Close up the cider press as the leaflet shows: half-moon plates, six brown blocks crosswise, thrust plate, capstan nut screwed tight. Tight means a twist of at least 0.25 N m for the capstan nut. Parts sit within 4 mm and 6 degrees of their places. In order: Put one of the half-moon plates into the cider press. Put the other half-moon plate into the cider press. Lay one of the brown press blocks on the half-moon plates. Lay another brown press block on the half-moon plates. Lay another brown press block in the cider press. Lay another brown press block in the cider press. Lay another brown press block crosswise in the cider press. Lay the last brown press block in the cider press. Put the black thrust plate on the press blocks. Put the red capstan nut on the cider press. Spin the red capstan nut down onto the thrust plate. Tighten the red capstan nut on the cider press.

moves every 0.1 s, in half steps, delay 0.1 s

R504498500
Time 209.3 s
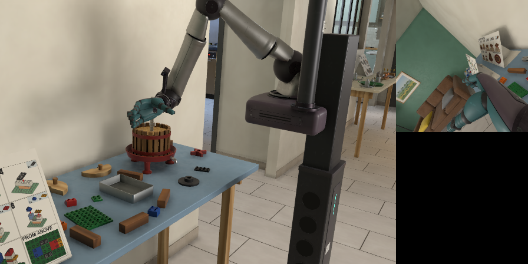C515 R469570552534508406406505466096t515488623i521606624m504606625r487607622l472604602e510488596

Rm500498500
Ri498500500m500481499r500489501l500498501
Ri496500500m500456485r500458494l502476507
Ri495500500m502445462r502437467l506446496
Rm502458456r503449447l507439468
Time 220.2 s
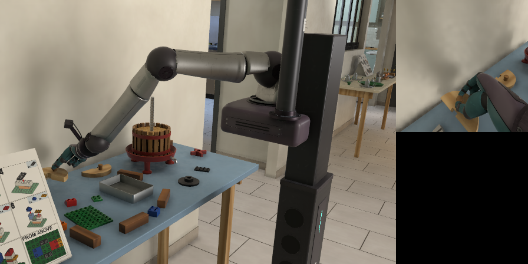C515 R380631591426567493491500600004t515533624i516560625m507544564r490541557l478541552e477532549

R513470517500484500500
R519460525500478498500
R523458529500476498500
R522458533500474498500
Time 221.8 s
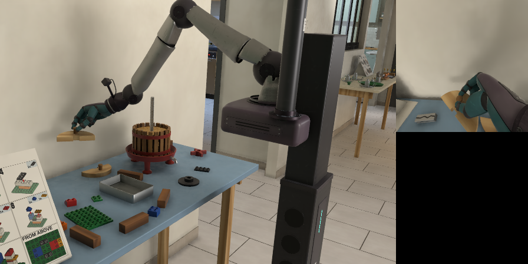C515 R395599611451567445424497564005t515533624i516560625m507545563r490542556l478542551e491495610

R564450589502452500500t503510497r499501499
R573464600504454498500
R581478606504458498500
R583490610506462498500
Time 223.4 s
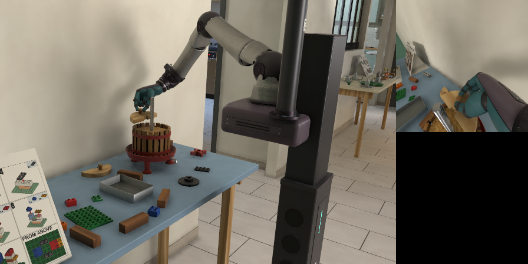C515 R445594669487574434401494513005t517533624i516560625m507545563r489543556l478542551e512504642

hold
hold
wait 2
R500498496
hold
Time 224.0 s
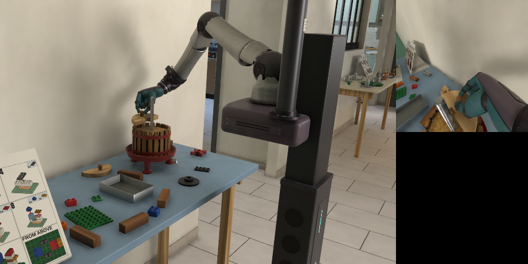C515 R446595669487574434401494513005t517533624i516560625m507545563r489543556l478542551e512504642

hold
hold
hold
R504498498
R508502498502498500500
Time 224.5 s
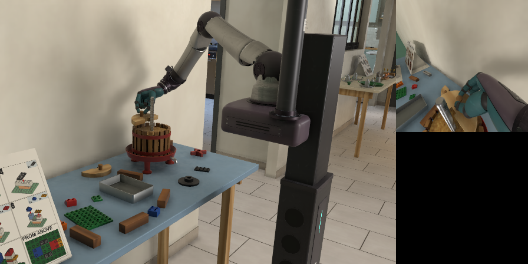C515 R446595668487574434401494513005t517533624i516560625m507545563r489543556l478542551e512504642

R510504498504496502500
R512504501504494502500
R514504501504494502500t500510497
R514504501504494502500
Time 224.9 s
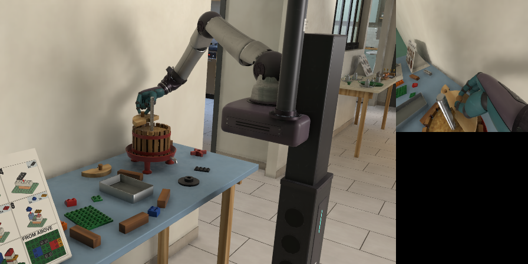C515 R447596668488575435401493511005t517533624i516560625m507545563r489543556l478542551e513504642

R514506499504494502500
R514506499504496502500
R510506498
R506506500502498502500
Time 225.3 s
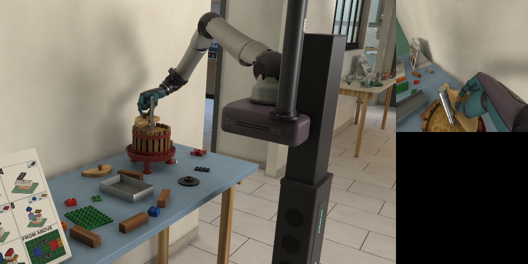C515 R449598669489577437401492508005t515533624i516560625m507545563r489543556l478542551e513505643

R502508498
R500508498500496500500
R500506496498492500500
R498504494496488502500
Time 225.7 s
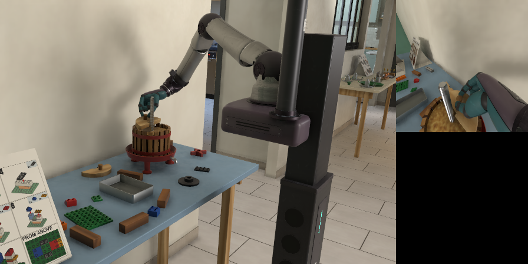C515 R450599669489577437401491507005t515533624i516560625m507545563r489543556l478542551e513506643

R500506496494488506500
R504506500492492508500
R506508504490498508500
R506508504490500506500
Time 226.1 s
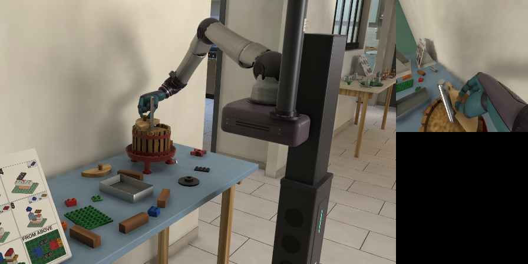C515 R450600668492575434401489501005t515533624i516560625m507545563r489543556l478542551e513511645

R504508502490504502500
R504506502494506496500
R502506502494506490500
R500508502495506486500
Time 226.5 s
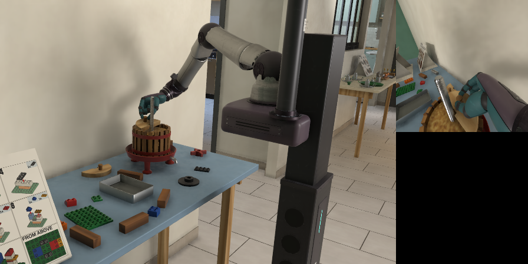C515 R450602669490571430401488503005t516534624i516561625m507545563r489543556l478542551e514515647

R498510504495504484500
R496510502493502486500
R496508502495500488500
R496510500494500492500
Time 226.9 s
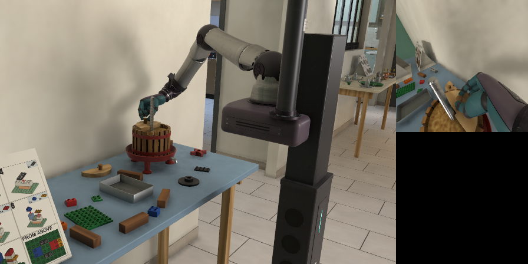C515 R450603669494569428400497506004t516534624i516561625m507545563r489543556l478542551e512516646

R498508500t502509497
R498508500498500498500
hold
hold
